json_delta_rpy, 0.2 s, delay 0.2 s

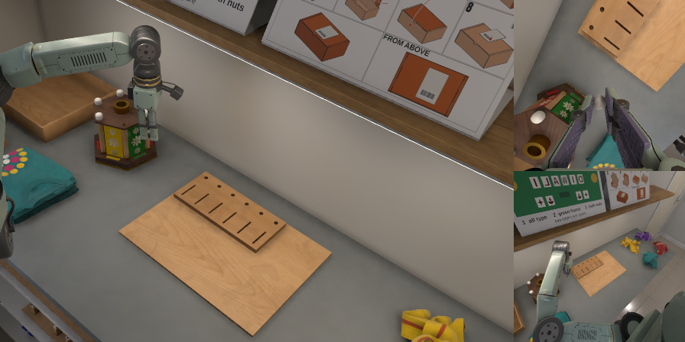R 719 51 183, 0 0 -100, -84 -55 0, 18. Base. Camera -28 -775 1025, 63 41 -66, 61 -79 9

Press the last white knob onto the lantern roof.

{"arm": {"position": {"x": 0.7, "y": 35.6, "z": 2.1}, "grip": 0.07}}
